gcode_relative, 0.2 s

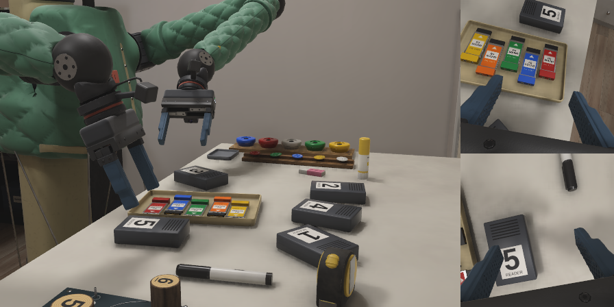R 690 -759 102, 38 8 -92, 20 -98 0, 84. L 611 -460 121, 18 -73 -66, -97 -24 0, 79. Camera 1099 -1408 336, -36 90 -23, 93 37 0

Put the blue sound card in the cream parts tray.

T1 G91 G1 X2.5 Y-25.8 Z18.2 A0.8 B-5.4 C0.0 S84.3
T2 G91 G1 X-4.6 Y8.7 Z8.3 A0.0 B0.0 C0.0 S83.6
